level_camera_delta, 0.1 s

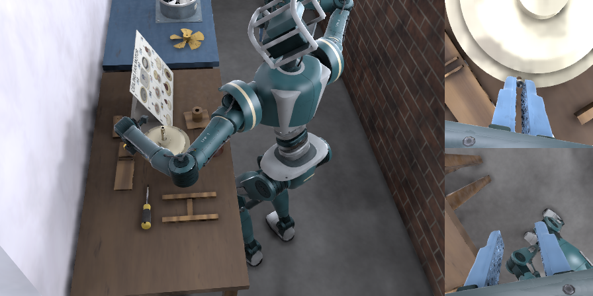R 236 1141 1637, -1 100 0, 100 1 -5, 36. L -265 1250 1018, 19 95 23, 77 0 -63, 8. Base. Camera 1371, 2 76 64, 100 -3 0

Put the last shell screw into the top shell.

L501505501500500500492 B500500500
